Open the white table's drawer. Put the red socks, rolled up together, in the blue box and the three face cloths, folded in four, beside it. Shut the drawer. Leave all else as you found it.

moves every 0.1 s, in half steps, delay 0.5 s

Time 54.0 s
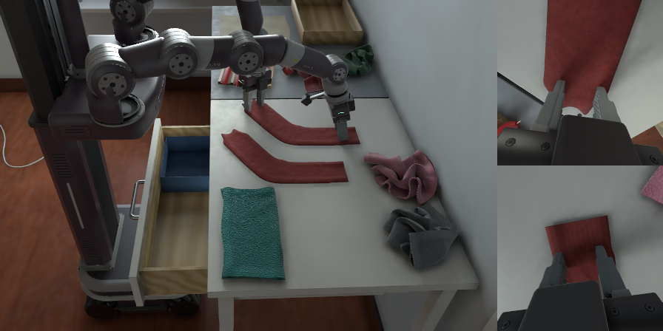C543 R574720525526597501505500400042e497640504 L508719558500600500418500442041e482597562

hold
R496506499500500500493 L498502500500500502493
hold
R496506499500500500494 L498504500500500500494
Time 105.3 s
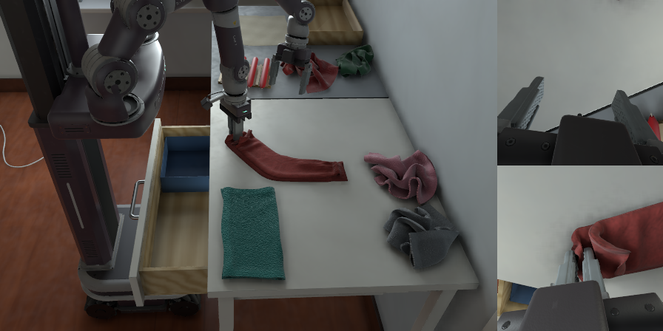C543 R493720520502600497558496419012e475596511 L533698554487595473415503552094e485602572

hold
hold
R498496500506500501500
R498490500512500503500
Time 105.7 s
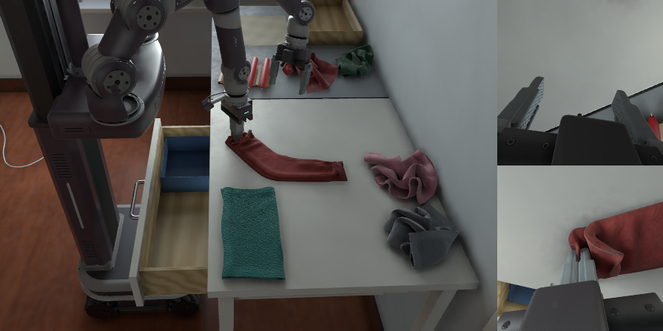C543 R494720519502600497558497419004e475596510 L533698554487595473415503552094e485602572

R499486498517500506500
R500482498521500507500
R502482499524498510500
R503482497525498514500
R506484493525500516500
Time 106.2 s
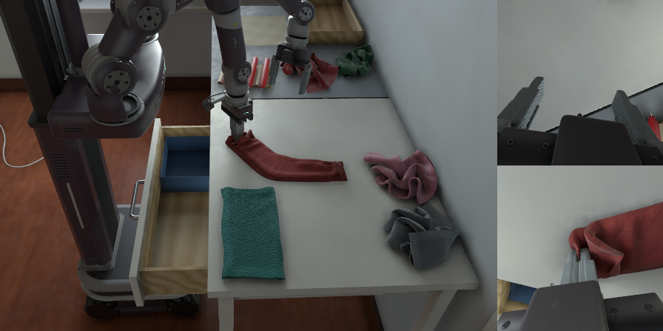C543 R494720519501600500558499419004e476596510 L533698554487595473415503552094e485602572

R506486491523500516500
R507490489523500516500
R508494485523500516500
R510494484523500516500
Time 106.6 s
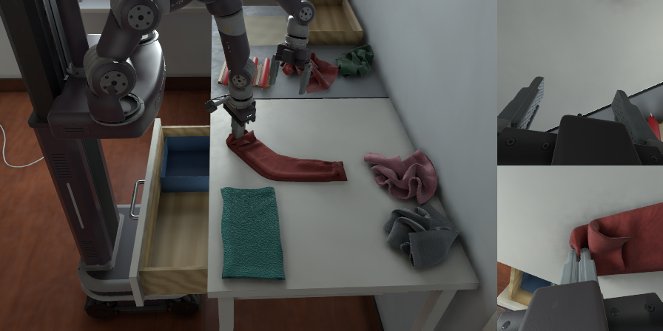C543 R495717518494599515558515420004e476594502 L533698554487595473415503552094e485602572

R510494484523498516500
R510496484523498514500
R510498484521500513500
R511502482519500513500
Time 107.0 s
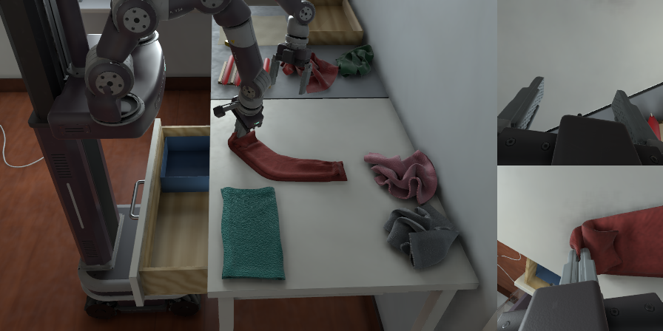C543 R496714516482593532554536424004e479596492 L533698554487595473415503552094e485602572

R511506482519500513500
R511506482514500510500
R510504484509500506500
R509502488505500505500
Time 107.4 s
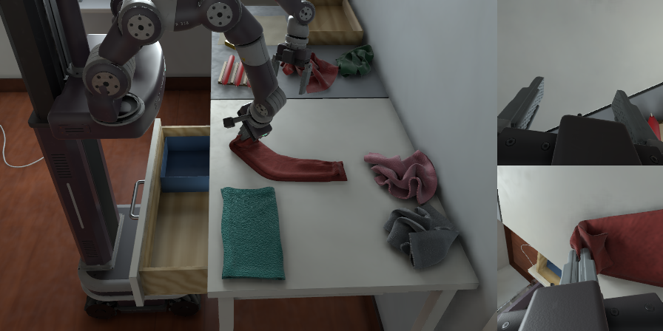C543 R499714512470582548548557433004e486604482 L533698554487595473415503552094e485602572

R502506492503500503500
R497504495
hold
R498498501
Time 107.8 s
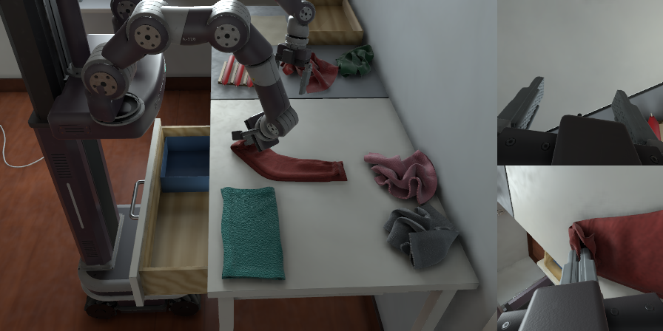C543 R502715509464574556544567440004e490610477 L533698554487595473415503552094e485602572

hold
hold
hold
hold
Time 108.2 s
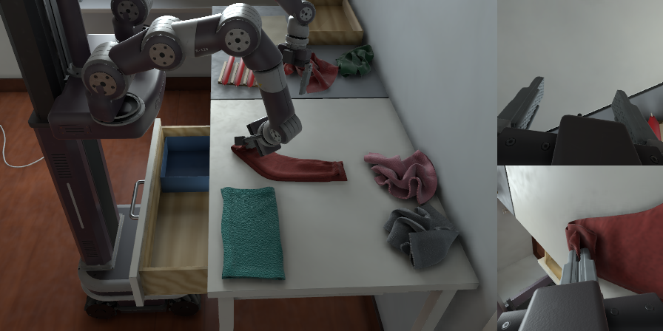C543 R502716507463572558543569442004e495611474 L533698554487595473415503552094e485602572

R505492497489502493509
R510488494479502485500
R512490486474500481500
R513492479473500483503
R513490481473500483500
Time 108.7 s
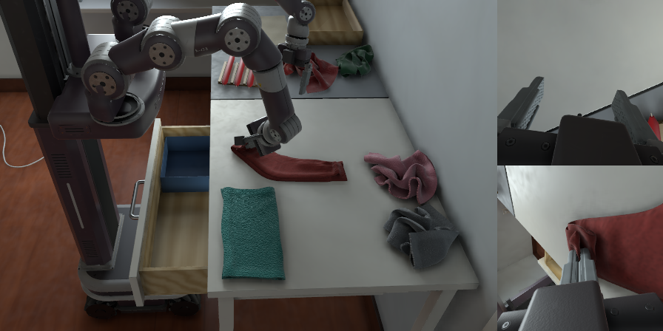C543 R502716507463572558543569441004e495611474 L533698554487595473415503552094e485602572

R508486485474500481504
R504482491474500481500
R502478492473500483505
R500478498475500484500
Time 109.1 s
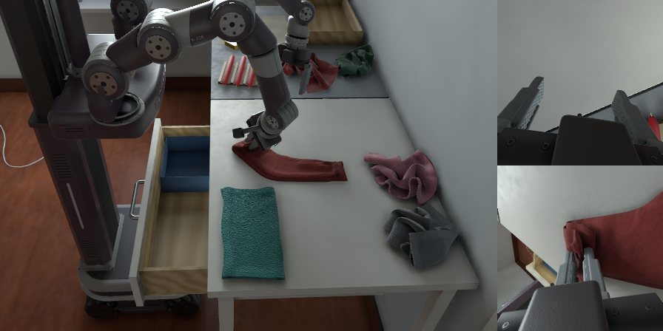C543 R505714505471584546549554432016e492604477 L533698554487595473415503552094e485602572

R497480503477500484504
R490484506479500487500
R487484509478500489505
R486484515479500487500
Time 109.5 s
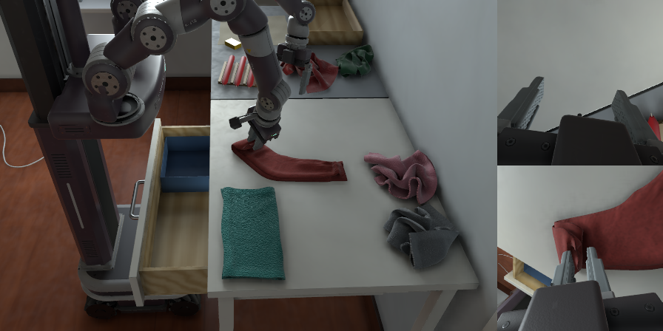C543 R507711502484594529555533423025e487595482 L533698554487595473415503552094e485602572

R485486519481500487500
R488492514489500493500
hold
hold
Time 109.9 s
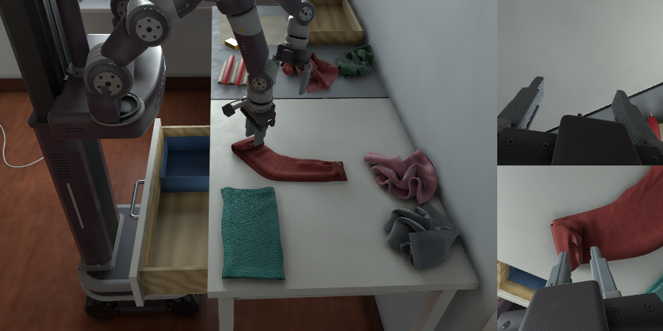C543 R506707502495599513557513419034e481587488 L533698554487595473415503552094e485602572

R499500498500500500500
hold
hold
R493500504495500497500
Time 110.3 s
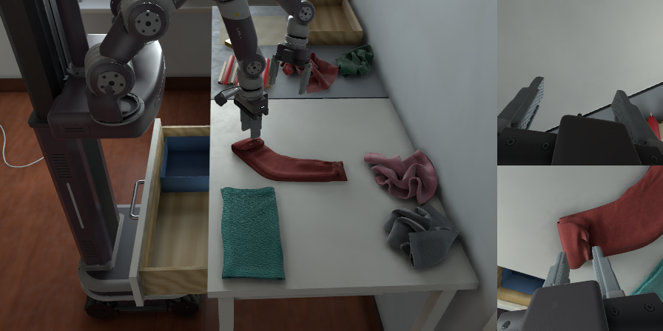C543 R504705506503600502558500419034e475584496 L533698554487595473415503552094e485602572

R489502512489500495503
R485506519482500491500
R484512523477502486500
R487514519475502484500
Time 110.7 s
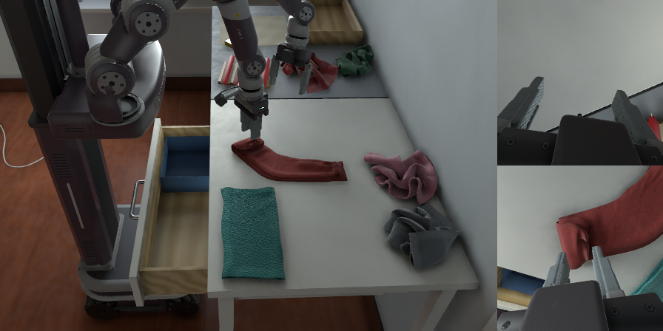C543 R504705506503600502558500419034e475584496 L533698554487595473415503552094e485602572

R490516514475500484500
R497518505479500487500
R500522498484502490500
R503528497488502491500
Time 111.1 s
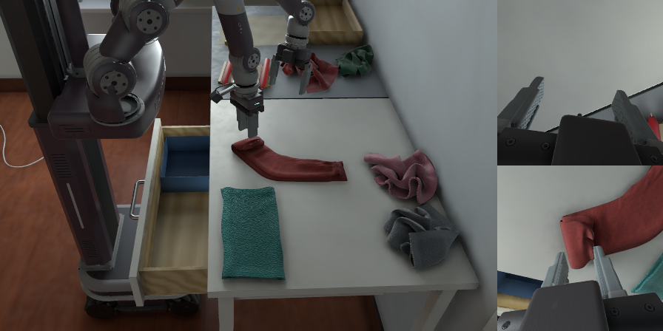C543 R502706509507599492558489419037e474584501 L533698554487595473415503552094e485602572

R503530495492500492500
R501524494495500495500
R501516494497500497500
R501508496
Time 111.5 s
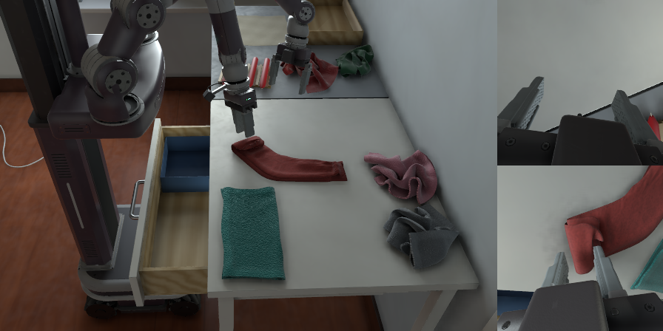C543 R500711512517595476556470422037e471589512 L533698554487595473415503552094e485602572

hold
hold
R498498500
R498498500500500500491
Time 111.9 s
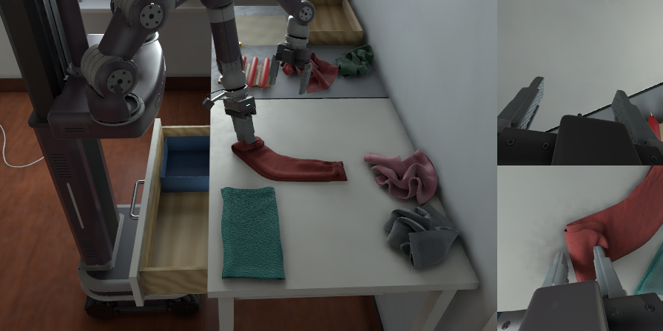C543 R501717511521593470554463424037e472596516 L533698554487595473415503552094e485602572

R500500498
R503502495500498500489
R504504493
R504504493500500498491
R502502492500500498491
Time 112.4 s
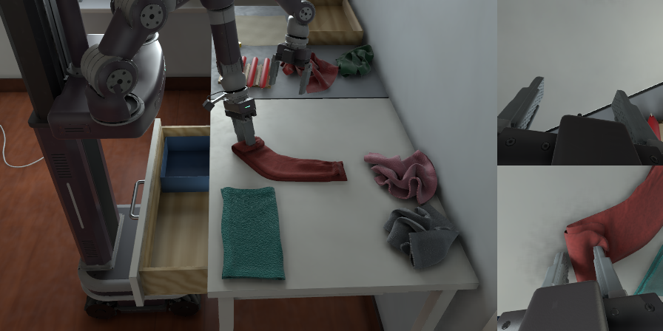C543 R501718510521593469554463424037e473597517 L533698554487595473415503552094e485602572

R501500494500500500495
R501500496500500500495
hold
hold
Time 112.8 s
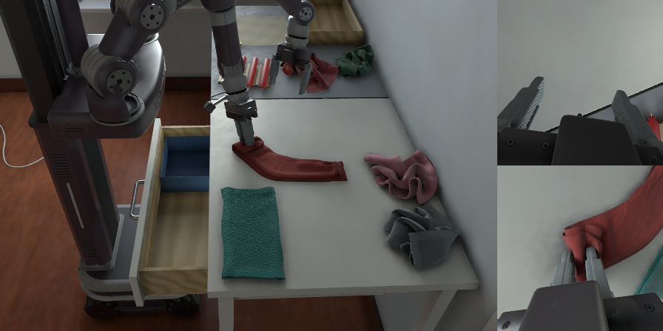C543 R502719509522593469554462425010e474598516 L533698554487595473415503552094e485602572

hold
R499496498505500503500
R499492496511500507500
R499490496514500512500
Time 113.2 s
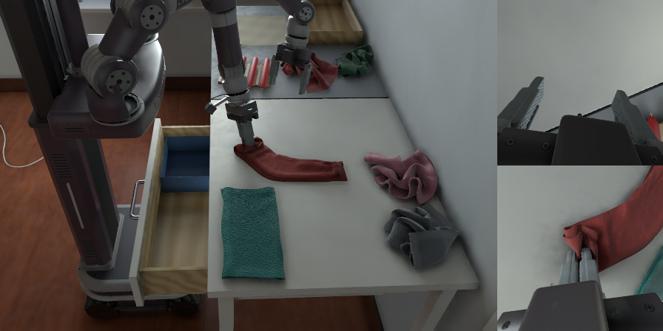C543 R503719509522593469554462425007e474598515 L533698554487595473415503552094e485602572

R499488496517500514500
R499486496521500513500
R497486495525500514500
R497488497525500514500
R499490498524500512500
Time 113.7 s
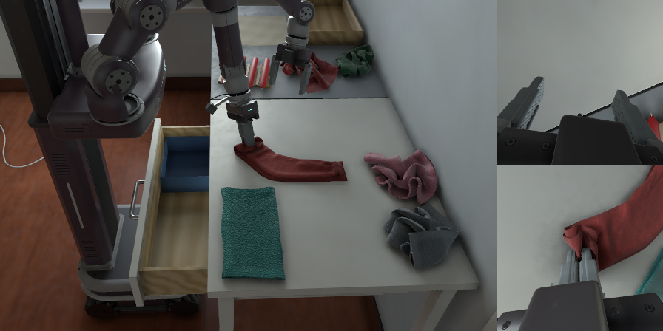C543 R503718508520594473555467423006e475597513 L533698554487595473415503552094e485602572

R499492498522500510500
R499492498524498510500
R502492499526498512500
R505492497525500514500
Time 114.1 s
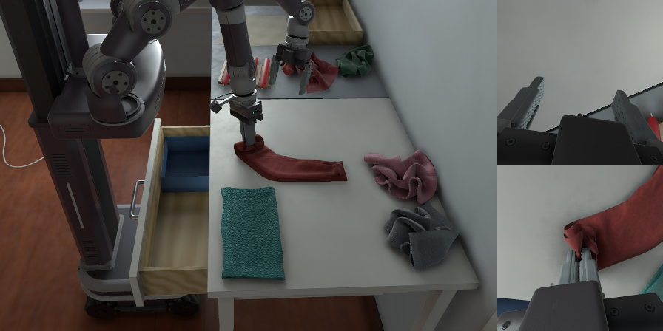C543 R503715508509599488557485420006e478591505 L533698554487595473415503552094e485602572

R505494495525500514500
R508494494525500514500
R508494492525500514500
R507494487525500514500
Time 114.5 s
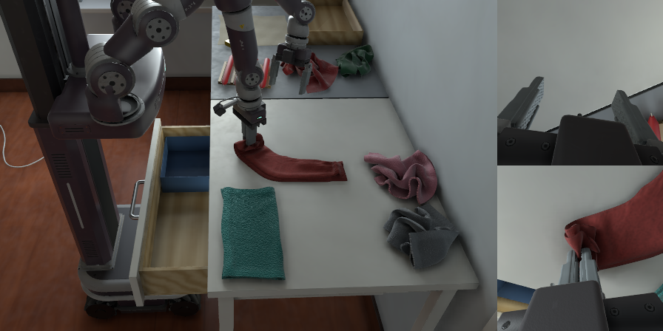C543 R503713506502600504558502418006e481589497 L533698554487595473415503552094e485602572

R508498485524500512500
R510502486524502510500
R510504484522502510500
R511506482520502509500
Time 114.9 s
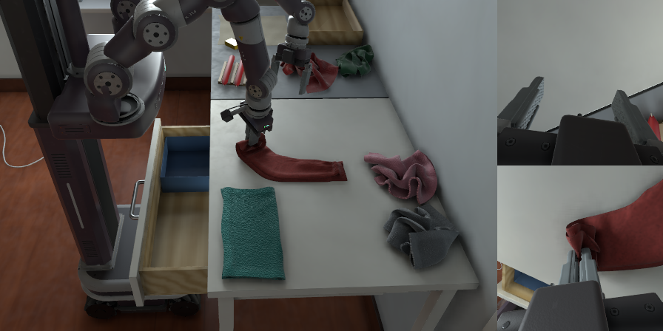C543 R505712505491597522556524421006e485591488 L533698554487595473415503552094e485602572

R508506483518502509500
R508506485515500508500
R507506487511500507500
R504506491507500504500
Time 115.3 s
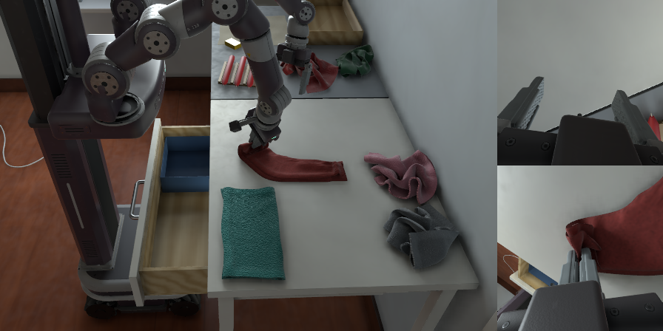C543 R507712502481590540552543426006e489597479 L533698554487595473415503552094e485602572

R503502495505500503500
R500500498
hold
hold
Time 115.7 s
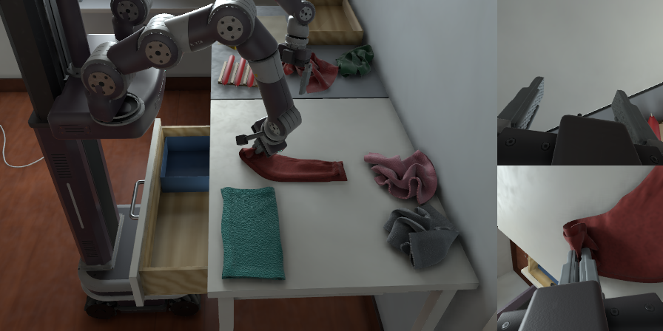C543 R510714498476582552548557433006e493604471 L533698554487595473415503552094e485602572

hold
hold
R497498503
hold
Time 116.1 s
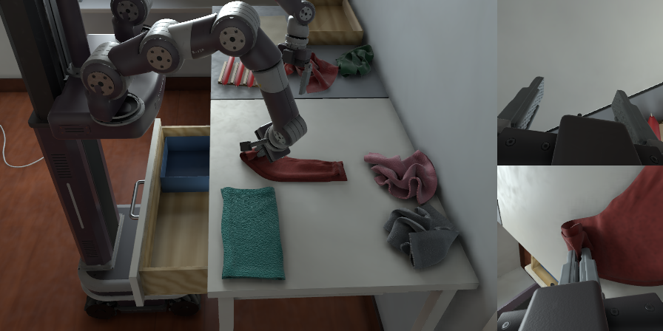C543 R511715497473579555546561436006e494607469 L533698554487595473415503552094e485602572

hold
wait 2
R500498498499500498500
R503496497497500497500
R503494495497500497500
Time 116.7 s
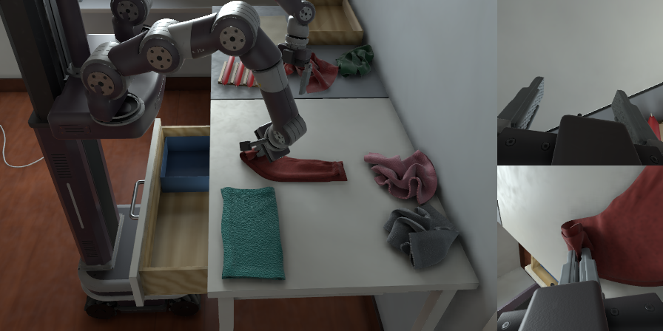C543 R510715497473579555546561435006e494607469 L533698554487595473415503552094e485602572

R506496491495500497500
R507500489
R506502491
R504502493
R501502496
hold
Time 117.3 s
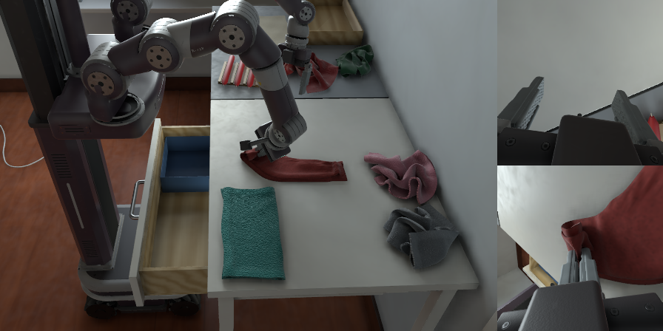C543 R511714496475580554547559434006e493606469 L533698554487595473415503552094e485602572

R498500500
hold
hold
R501492496489498495512
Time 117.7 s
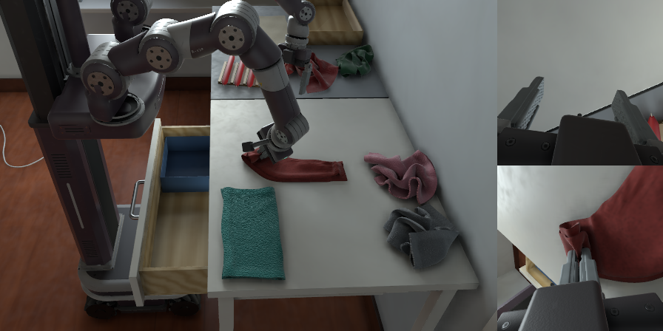C543 R513715494475582552548557433006e494607468 L533698554487595473415503552094e485602572

R506488491478498490500
R510488484474498488500
R511492478473500483503
R508488483473500483500
R504480493475500484504
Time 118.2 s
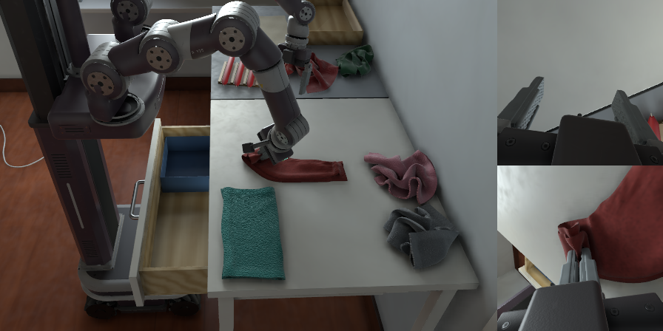C543 R513715494476584549549554432014e493606469 L533698554487595473415503552094e485602572

R501476496475500484500
R497476497475500486505
R493476502480500491500
R492478506483500496505
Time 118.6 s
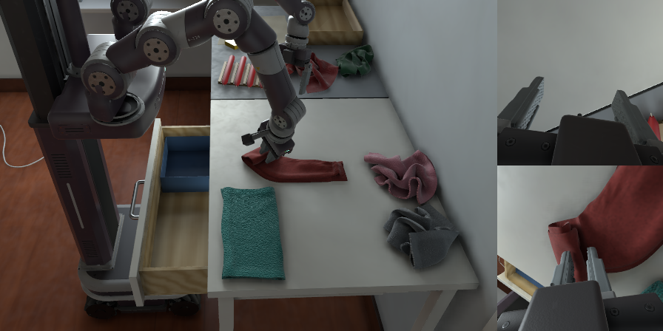C543 R516713490485593534554537424021e490600472 L533698554487595473415503552094e485602572

R492482508484500496500
R488484514484498496505
R486484517484498496500
R485486519486500497500
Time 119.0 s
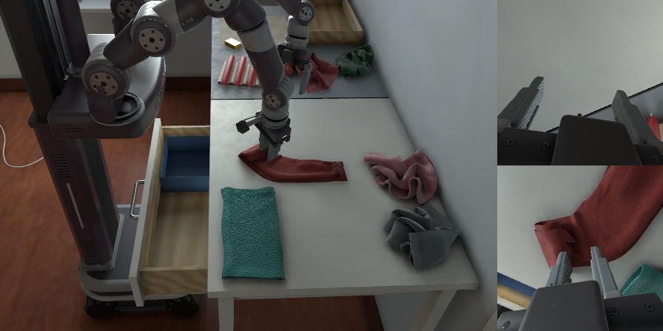C543 R516708489496598517557516419030e485591478 L533698554487595473415503552094e485602572

R491492512490500498500
hold
hold
hold
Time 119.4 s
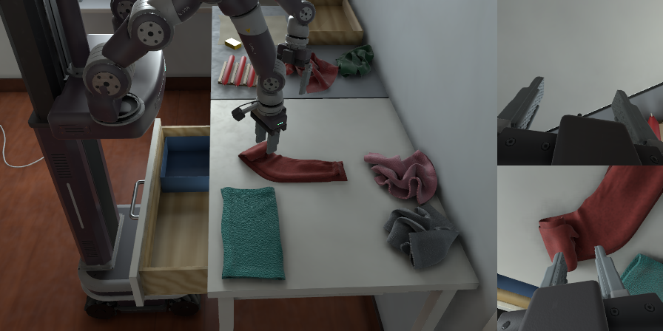C543 R514704492499600505558505419040e481586484 L533698554487595473415503552094e485602572

hold
hold
R492498508496500499500
R486500517491500496503
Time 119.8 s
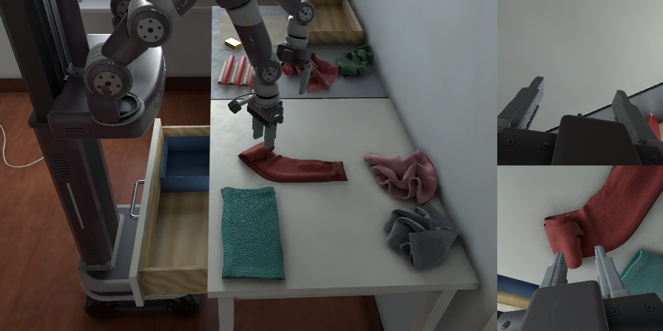C543 R513703494501600500558499419040e479585488 L533698554487595473415503552094e485602572

R479502526484502490500
R476504531479502487500
R476508531477500484500
R481510526478500482500
R489512518480500483500
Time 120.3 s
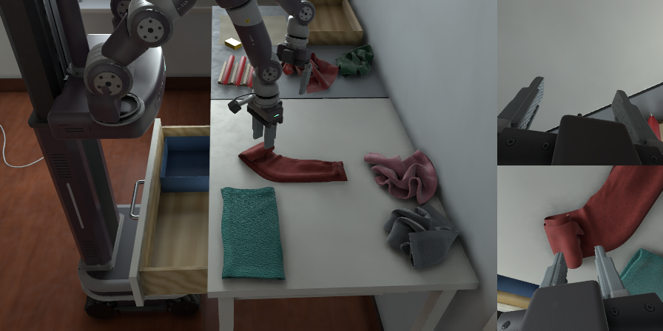C543 R513703495501600499558498419040e478584489 L533698554487595473415503552094e485602572

R493514511479500485503
R497518503482500488500
R500522498486500488500
R503528495490500491500
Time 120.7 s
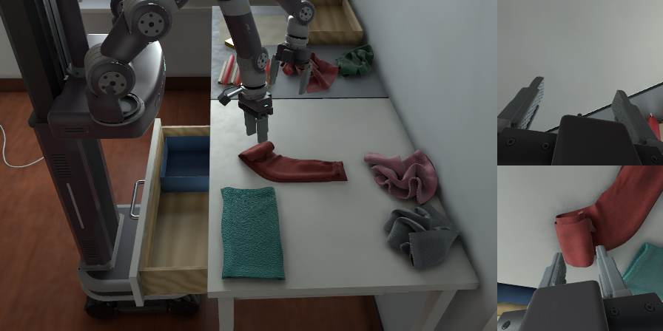C543 R508705501510598485557482420043e475584499 L533698554487595473415503552094e485602572

R506532493492500492500
R506528493493500494500
R502520492495500497500
R501510494499500498500
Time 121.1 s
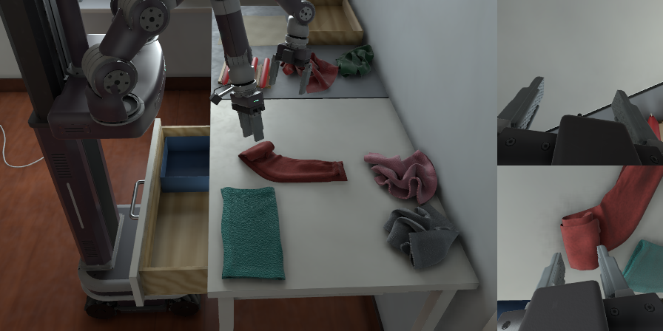C543 R506708504520593470555464424046e474589509 L533698554487595473415503552094e485602572

hold
hold
hold
hold
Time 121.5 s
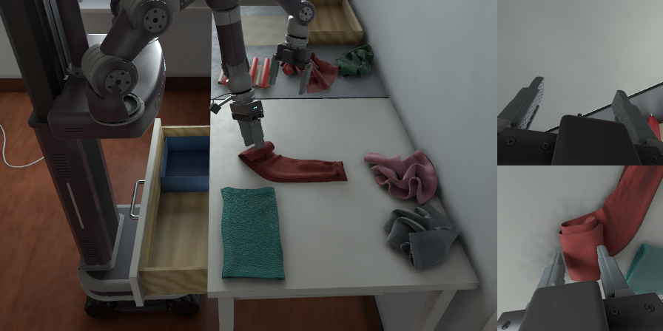C543 R507715503525590464552456427046e476596514 L533698554487595473415503552094e485602572

hold
hold
R499498498
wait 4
R499502496500500500490
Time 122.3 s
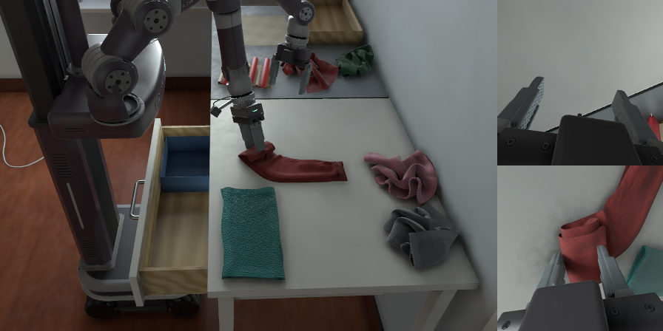C543 R508717502526589463552455427046e477598514 L533698554487595473415503552094e485602572

R502506492499500498490
R504506493499500498490
R504504493500502500490
R504502493500500500490
R502498492500500500490
R501498494500500500491
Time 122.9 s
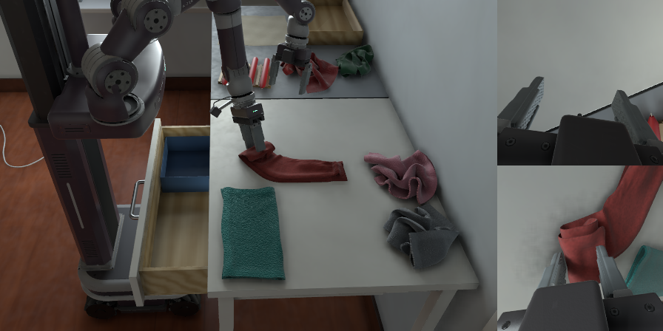C543 R508717502526589463552455427036e477598513 L533698554487595473415503552094e485602572

R499498498500500500492
R498498500500500500495
hold
hold
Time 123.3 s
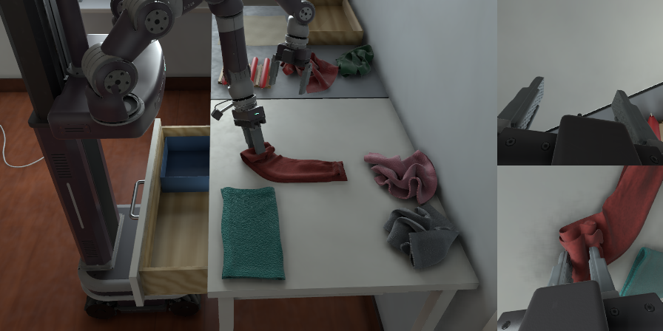C543 R509718500526589463552454428016e479599513 L533698554487595473415503552094e485602572

hold
hold
hold
hold
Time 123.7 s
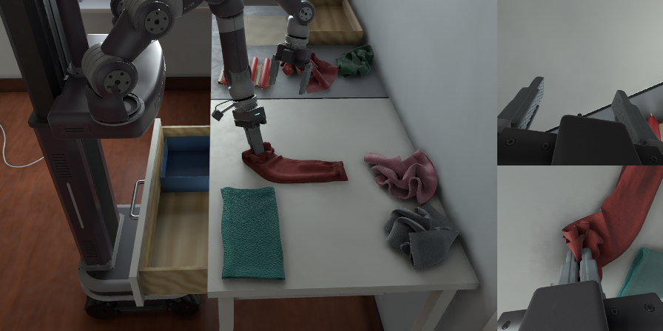C543 R509718500526589463552454428007e479599512 L533698554487595473415503552094e485602572

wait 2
R493498502504500501500
R488496505506500501500
R482492508507498504500
R477490509511498507500
R473488508516496510500
R470486505519494515500
R469486501520494517500
R471486499522494520500
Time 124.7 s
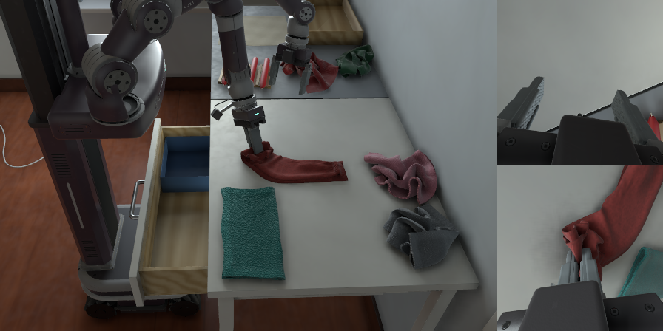C543 R508718500526590464552456427007e478598512 L533698554487595473415503552094e485602572

R480486499520490519500
R488488497519488517500
R493492494517488516500
R498492493515486514500
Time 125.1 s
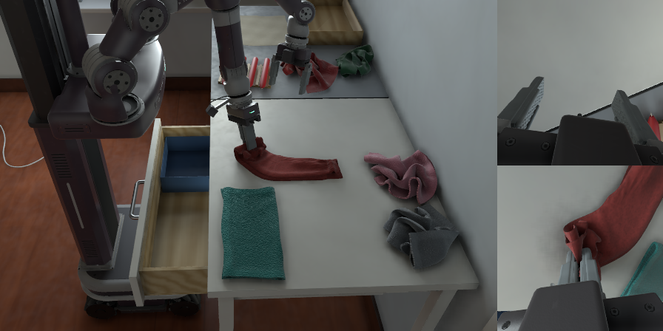C543 R503715502519595475557468424007e476593508 L533698554487595473415503552094e485602572

R500492492515486514500
R502490492517486516500
R504490491519482517500
R511494490519478517500
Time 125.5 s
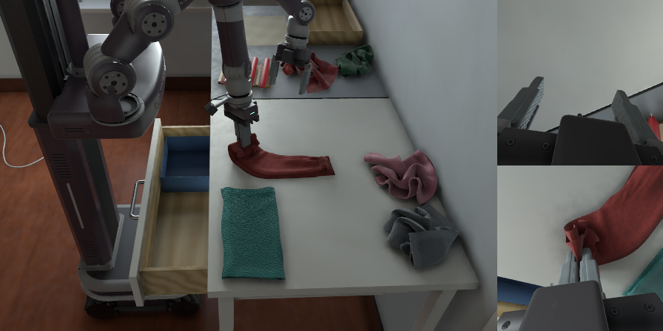C543 R499712502508599491565488425007e477587501 L533698554487595473415503552094e485602572

R513498489515476516500
R515498489512474517500
R517500488512474517500
R519500488511476515500
